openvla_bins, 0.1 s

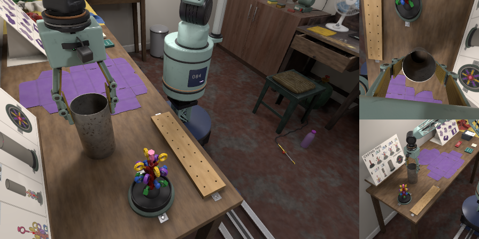R -253 -27 614, -8 74 67, -87 28 -41, 100. Base. Camera 579, 8 -74 -67

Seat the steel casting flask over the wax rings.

129 123 123 128 128 128 131 128 128 128
